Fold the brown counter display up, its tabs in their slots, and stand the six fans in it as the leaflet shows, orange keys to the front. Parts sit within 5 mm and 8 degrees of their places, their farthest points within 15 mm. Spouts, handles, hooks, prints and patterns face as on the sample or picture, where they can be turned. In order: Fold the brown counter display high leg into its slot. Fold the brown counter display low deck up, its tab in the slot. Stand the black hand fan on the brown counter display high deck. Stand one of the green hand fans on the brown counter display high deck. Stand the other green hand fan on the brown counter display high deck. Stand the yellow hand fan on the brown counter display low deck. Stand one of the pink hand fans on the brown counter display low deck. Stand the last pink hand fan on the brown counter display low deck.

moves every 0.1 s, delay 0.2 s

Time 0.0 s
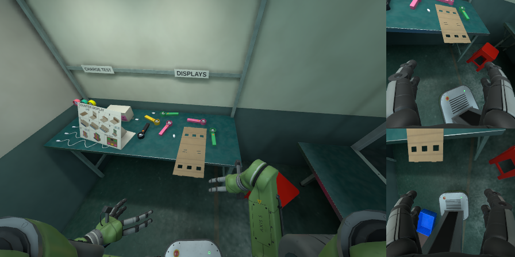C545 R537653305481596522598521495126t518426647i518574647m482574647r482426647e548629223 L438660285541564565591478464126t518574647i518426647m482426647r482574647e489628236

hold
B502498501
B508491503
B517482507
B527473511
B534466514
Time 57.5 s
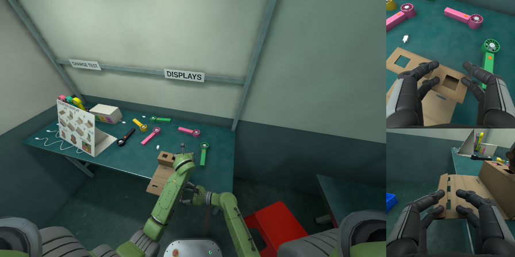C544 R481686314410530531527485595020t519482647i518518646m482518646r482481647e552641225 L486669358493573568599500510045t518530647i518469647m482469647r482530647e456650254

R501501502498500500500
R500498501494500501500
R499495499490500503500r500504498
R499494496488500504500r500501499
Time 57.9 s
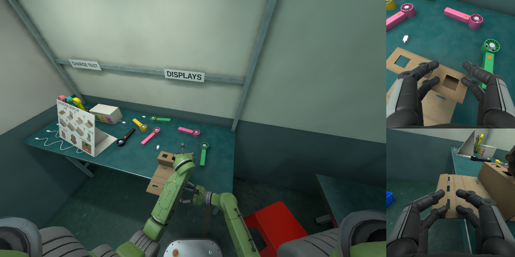C544 R482685314410531530527487595020t519482647i518518646m482518646r482488645e552641224 L486669358493573568599500510045t518530647i518469647m482469646r482530647e456650253

R498494493491500502500r500498500
R498496491495500501500r500496502 Lr500515502
R498499491r500494502
R498502493r500493503
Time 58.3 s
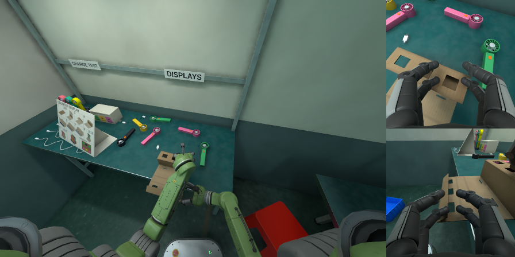C544 R481682311409531527528499596020t519482647i518518646m482518646r482489644e552640223 L486669358493573568599500511045t518530647i518469647m482469646r482530647e456650253

R498503494r500493503
R498503495r500493503
R498503496r500494502
R498503497
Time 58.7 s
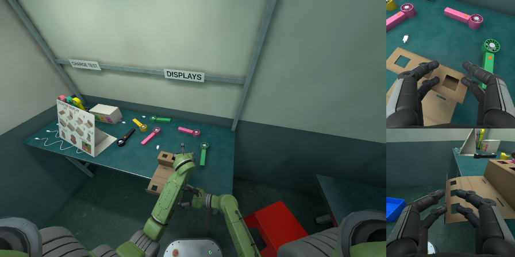C544 R480682308409531527528500596020t519482647i518518646m482518646r482483646e553639221 L486669358493573568599500511045t518530647i518469647m482469646r482530646e456650253

R498503498
R499503498
R500503498
R502503498
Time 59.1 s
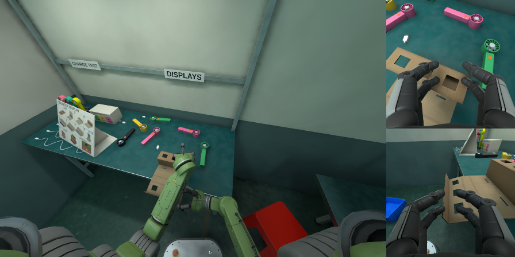C544 R479683306409531527528500596020t519482647i518518646m482518646r482480647e554639219 L486668358493573568599500510045t518530647i518469647m482469646r482530646e456650253

R510503496r500501500 Lr500515502
R519502494
R524502493r500503499 Lm500498502
R523502494
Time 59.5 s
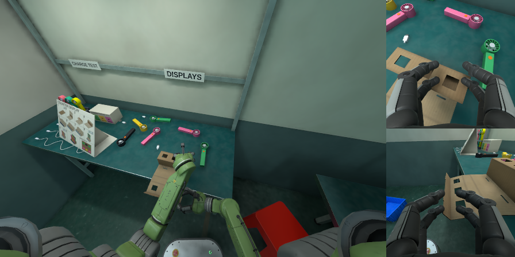C544 R483684303409531527528500596020t519482647i518518646m482518646r482478648e553638216 L486669358493573568599500510045t518530647i518469647m482470646r482531646e456650253

R514501497
R505501501
hold
hold
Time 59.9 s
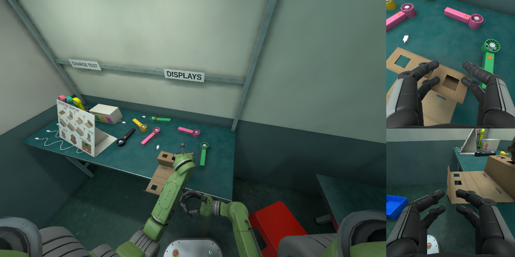C544 R489684301409531527528500596020t519482647i518518646m482518646r482481647e549637214 L486669358493573568599500511045t518530647i518469647m482470646r482531646e456650254

R501503504490500502500
R500505506482500505500
R496505507483499505500 Lm500497502
R490504507488499503500
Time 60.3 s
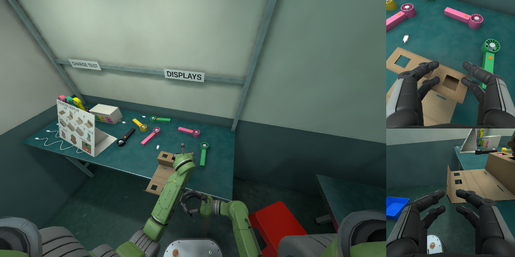C544 R489685302408531523528512595020t519482647i518518646m482518646r482481647e549638217 L486669358493573568599500511045t518530647i518469647m482470647r482531646e456650254

R485502507493500501500
R482501508
R482501508498500501500
R485501508496500501500
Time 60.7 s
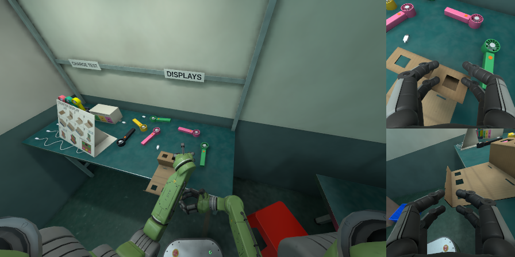C544 R484685304407530519527524593020t519482647i518518646m482518646r482481647e551639221 L486669358493573568599500511045t518530647i518469647m482470647r482531646e456650253

R492500509492500502500
R498500509489500503500
R501500509490500503500m500500501
R501501508492500502500
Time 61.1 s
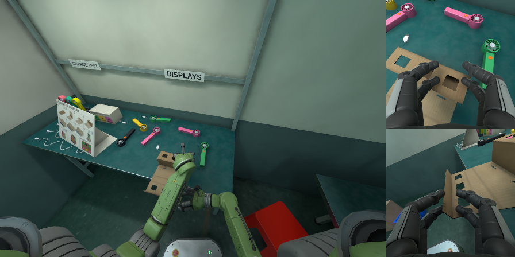C544 R480685307406529516526534591020t519482647i518518646m482517646r482481647e551640226 L486669358493573568599500511045t518530647i518469647m482470647r482531646e456650254

R501501506495500501500m500503501
Rm500505501 Lr500515503
Rm500506501r500501499 Lm500496502
Rm500507502
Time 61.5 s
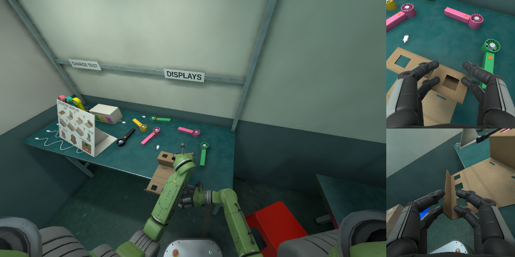C544 R480685308405529514525541588020t519482647i518518646m482514646r482481647e550640229 L486669358493573568599500511045t518530647i518469647m482470647r482531646e456650254

Rm500507502r500502500
R501501501m500507502r500502500 Lm500496501
R501501499502500500500m500508501
R505501496506500499500m500507501 Lr500515502
R510500494511500497500
R515499492516500496500m500501500r500499500
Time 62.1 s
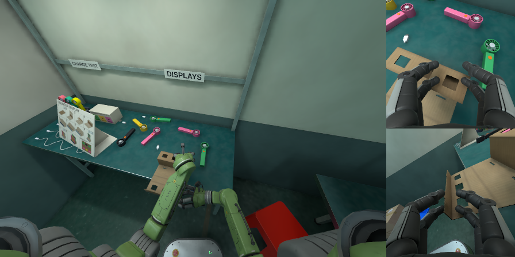C544 R480684307405529514525539589020t519482647i518518646m482519647r482482647e551640227 L486669358493573568599500510045t518530647i518469647m482469646r482530647e456650253

R518499491519500495500m500497499r500499500 Lr500516502
R517500491518500495500m500496499
R514500493515500495500 Lm500497502
R508500497509500497500m500498500
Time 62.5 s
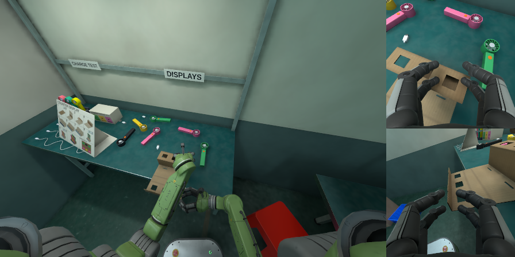C544 R487684303407531522527516595020t519482647i518518646m482521647r482482647e550638217 L486669358493573568599500510045t518530647i518469647m482469646r482530646e456650253

hold
hold
hold
R501504504513496498500
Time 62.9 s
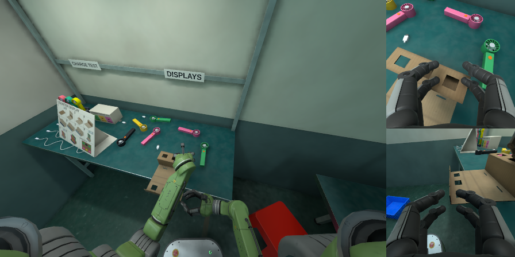C544 R489684302408531525528504596020t519482647i518518646m482519647r482482647e549637215 L486669358493573568599500511045t518530647i518469647m482470646r482531646e456650254

R502507506527493495500
R502510508537492492500
R502510509541491490500
R502510508542491489500
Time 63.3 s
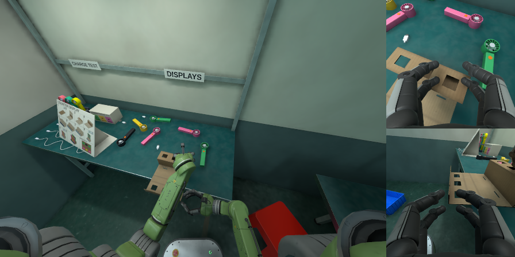C544 R490685303408529527521478595020t519482647i518518646m482518647r482482647e549639215 L486669358493573568599500511045t518530647i518469647m482470646r482531646e456650253

R502510508543491489500
R502510508543492489500
R502510509542492488500
R502510509541493487500
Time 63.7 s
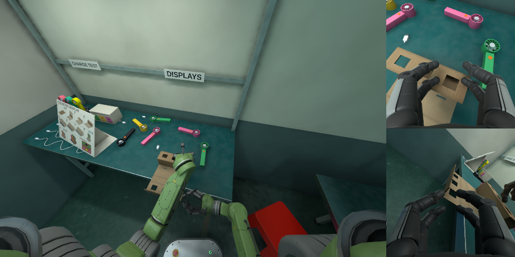C544 R491689306409525532503425566020t519482647i518518646m482518647r482482647e548642216 L486669358493573568599500511045t518530647i518469647m482470646r482531646e456650253

R502510508539493488500
R502508506529495491500
R501505505518498494500
R497502504508499497500 Lr500516503
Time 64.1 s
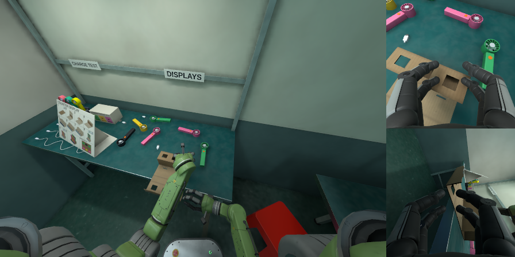C544 R491693308409521536483403515020t519482647i518518646m482518647r482482647e548645218 L486669358493573568599500511045t518530647i518469647m482470646r482531646e456650253

R492501504 Lm500496502
R486501505500500500500
R482501507
R482501507
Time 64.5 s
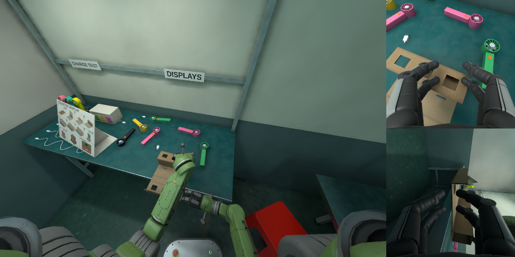C544 R489693309409520537479402504020t519482647i518518646m482518647r482482647e550645219 L486669358493573568599500511045t518530647i518469647m482469647r482530647e456650253

R484501507 Lr500517502
R490501505
Rt500503500i500497500m500497500r500503500
Rt500505500i500495500m500495500r500505500
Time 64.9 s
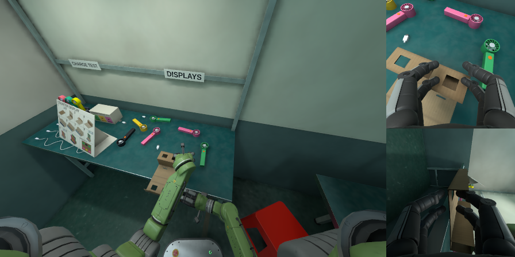C544 R482693312409520537480402504020t519482647i518518646m482518647r482482647e553646221 L486669358493573568599500511045t518530647i518469647m482469647r482530647e456650253

Rm500495500r500505500
Rt500505500i500495500m500494500r500505500
Rt500505500i500495500m500494500r500505500
Rt500505500i500495500m500494500r500505500
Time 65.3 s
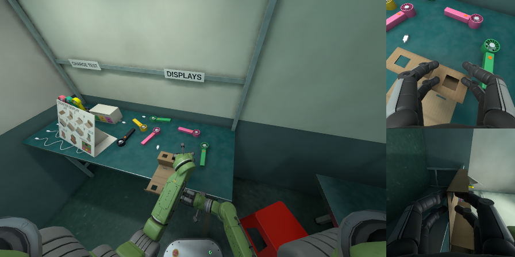C544 R482693312409520537480402504011t519487647i518514647m482514647r482486647e553646221 L486669358493573568599500511045t518530647i518469647m482470647r482530647e456650253

Rt500505500i500495500m500494500r500505500
Rt500505500i500495500m500494500r500505500
Rt499500500i500495500m500498500r500501500
Rt500512494i500483491m500482490r500518491
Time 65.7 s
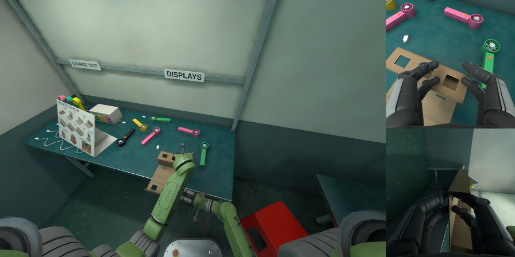C544 R482693312410520537480402504001t519492647i518509647m482508647r482491647e553646221 L486669358493573568599500511045t518530647i518469647m482470647r482530647e456650253

Rt500524485i500467477m500466476r500534477
Rt500533477i500458465m500457464r500544464
R501501502499500500500i500460467m500459466
R502498502492500503500t500531478i500460468m500459467r500543466
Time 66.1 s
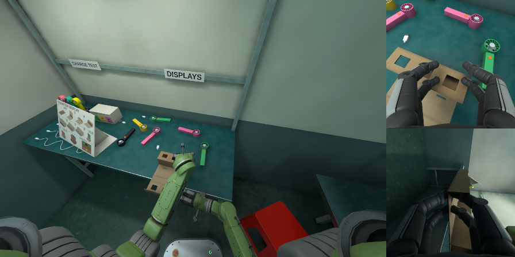C544 R482693312409520537480402504000t519494646i518506645m482505646r482493646e553646221 L486669358493573568599500511045t518530647i518469647m482470647r482531647e456650253

R502495502484500507500
R502492503477501510500r500542466
R502490504473501512500 Lm500495502
R502490505471502513500
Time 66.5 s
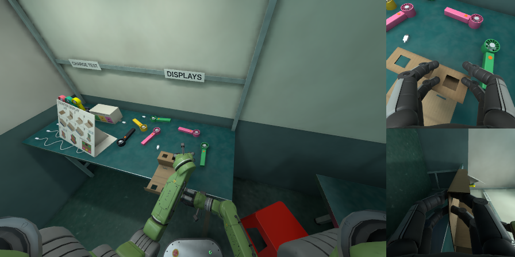C544 R482691312408519534488403522000t519494646i518506645m482505645r482493646e552646223 L486669358493573568599500511045t518530647i518469647m482470647r482531647e456650253

R503490506471502513500
R503490507471503513500
R503491508470503512500
R503492509470503512500
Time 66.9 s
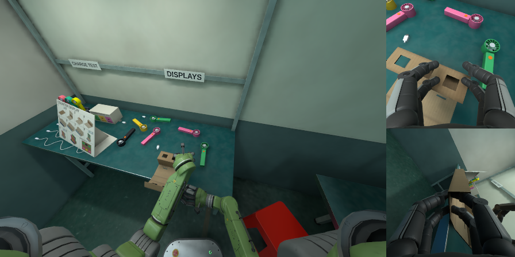C544 R482686314406515530506419559000t519494646i518505645m482505646r482494646e551646226 L486669358493573568599500511045t518530647i518469647m482470647r482531647e456650253

R503492509470504512500e498495507 Lm500494502e498503495
R504493510470505511500
R504494510470505511500
R504495510471506510500
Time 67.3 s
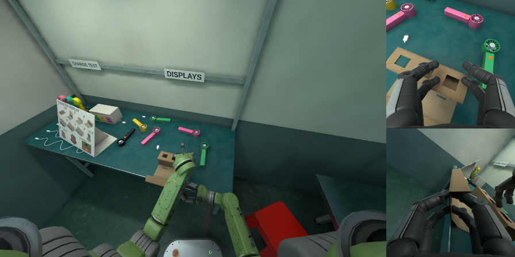C544 R483682317405511529521452585000t519494646i518506645m482506646r482494645e550644229 L486668358493573568599500511045t518530647i518469647m482470647r482531647e456651253

R504496510472508510500r500540468
R504496511472509509500
R504497511472509508500 Lm500494501
R503498511472509507500
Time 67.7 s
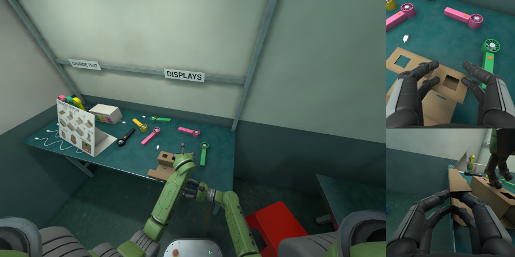C544 R484680320407510534534492594000t519494645i518506646m482506646r482494645e550643229 L486668358493573568599500511045t518530647i518469647m482470647r482531647e456651254

R503499511472510506500
R504499511472510505500 Lm500494502r500516502
R504500511472509504500t500529480i500459467m500457465
R503501511471509504500
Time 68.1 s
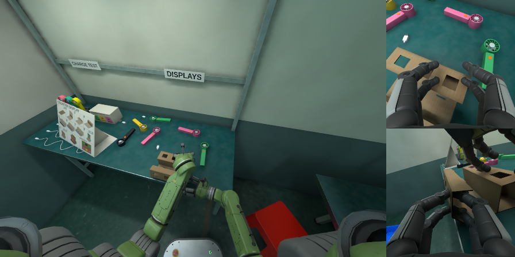C544 R485679324410517541544531584000t519495645i518506646m482506646r482495645e550641228 L486669358493573568599500510045t518530647i518469647m482469646r482530646e456651253

R504502511471509503500
R503502511471508502500
R503503510471507501500i500458466r500539470
R503504509471506500500
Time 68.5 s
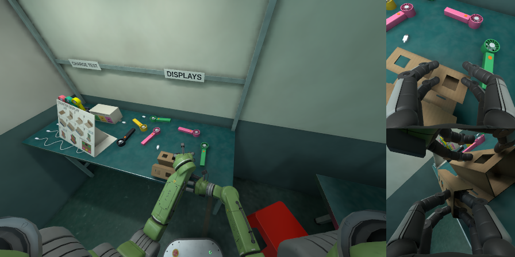C544 R486679328414529541550563560000t519495645i518507646m482507647r482495645e550638230 L486669358493573568599500511045t518530647i518469647m482469646r482531646e456651254

R503505509471505500500 Lr500517502
R503506510471504500500
R503506510472504500500t500528481i500457464m500455462
R503506509474503499500
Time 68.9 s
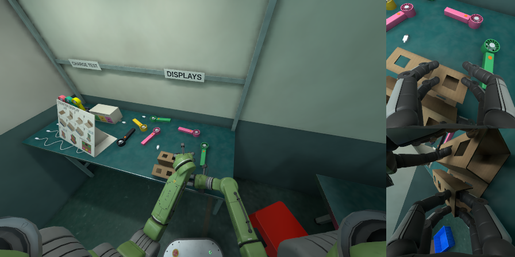C544 R487681331415543532551581528000t519496644i518507647m482508647r482495645e549635238 L486669358493573568599500511045t518530647i518469647m482470646r482531646e456651254

R503506508478502499500
R502505506486502499500
hold
Rt500527482m500454461r500539471
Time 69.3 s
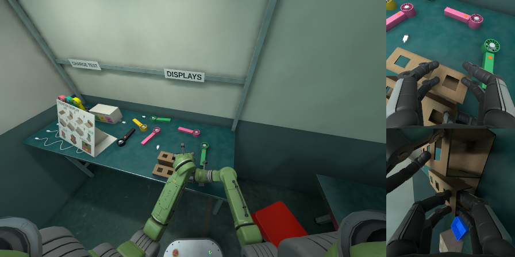C544 R488682333415549520551586502000t519496644i518507647m482508648r482495645e548633247 L486669358493573568599500511045t518530647i518469647m482470646r482531646e456651253

hold
Lm500493503
R501503500497500499500
R501504500494500500500
R501504501493501500500t500527483i500456462m500454460r500538472
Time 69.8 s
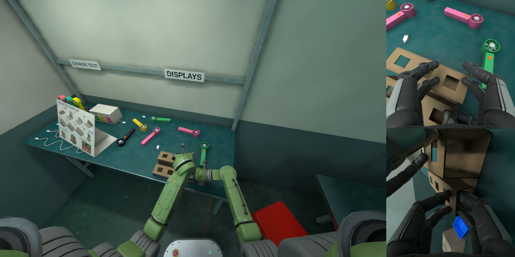C544 R488682333415550519550586500000t519496644i518507647m482508648r482495645e548633247 L486669358493573568599500511045t518530647i518469647m482470646r482531646e456651254

R502504502493501500500
R502504504493501500500
R502505505492500501500
R502504504492500500500
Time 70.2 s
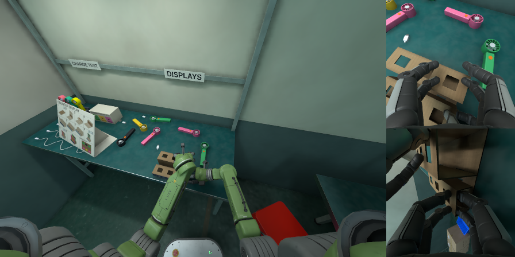C544 R488683333414549515548587492000t519496645i518507647m482508648r482495645e548632250 L486668358493573568599500511045t518530647i518469647m482470647r482531646e456651254

R502505503494501500500
R501505501496501499500t500527483m500453459r500537473
Lr500516503
hold
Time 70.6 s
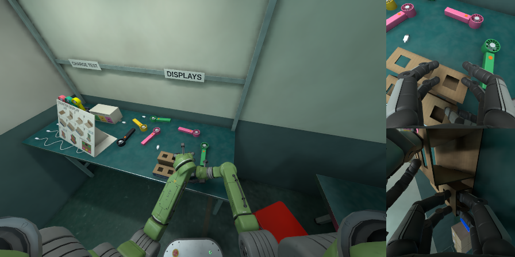C544 R488683334413548513546588487000t518495645i518507647m482509648r482496645e548632253 L486669358492573568599500511045t518530647i518469647m482470647r482531646e457651254

R501505500497499499500 Lm500492502
Rm500452458r500536474
hold
R501504500
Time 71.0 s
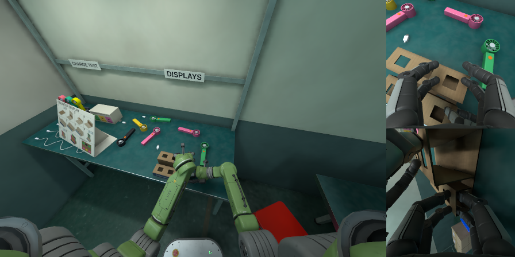C544 R488683334413548512547588487000t518495645i518506647m482509648r482496645e548632253 L486668358493573568599500511045t518530647i518469647m482469647r482530647e456651254

R501504499500500498500 Lr500517502
R500503498503500497500
R500502497505500496500
R500501497506500496500
R500502498505500497500t500526484m500452457
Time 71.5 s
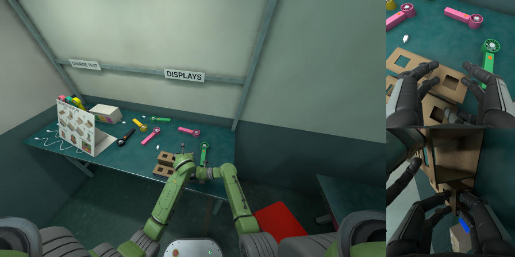C544 R488683333414549515548587492000t518495645i518507647m482509648r482495645e548632250 L486668358493573568599500511045t518530647i518469647m482469647r482530647e456651253

R501502499503500498500
hold
R501503501
hold
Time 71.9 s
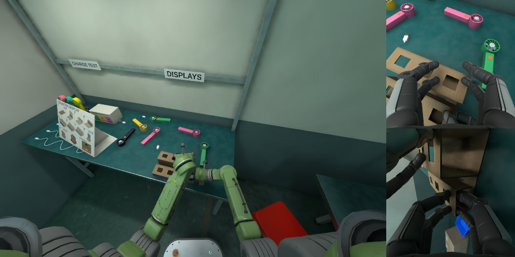C544 R488682333415549518550587497000t518495645i518507647m482509648r482495645e548633248 L486668358493573568599500511045t518530647i518469647m482469647r482530647e456651254

hold
R501503502497500499500i499456461m499452456
R501504503496500499500
R502504504494500499500
R502504504493501500500t501525485i499456461r499536475
R502505504492501500500
